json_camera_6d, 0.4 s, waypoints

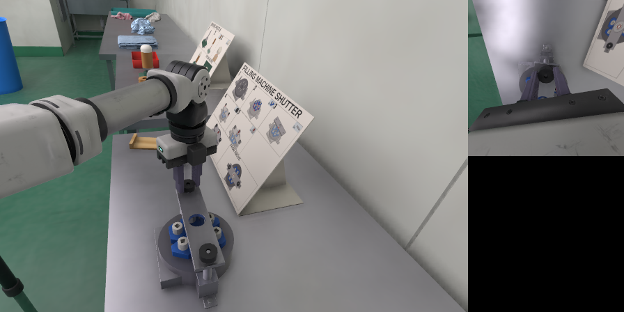R -100 59 583, -9 83 55, 78 -29 55, 29. Base. Camera 503, 8 -83 -56
{"arm": {"position": [-0.100, 0.059, 0.583], "rotation": [-0.616, -0.483, 0.622, 0.782, -0.287, 0.553], "gripper": 0.029}, "base": [0.000, 0.000, 0.000]}

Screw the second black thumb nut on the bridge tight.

{"arm": {"position": [-0.100, 0.060, 0.583], "rotation": [0.215, -0.533, 0.818, 0.973, 0.193, -0.130], "gripper": 0.000}, "base": [0.000, 0.000, 0.000]}
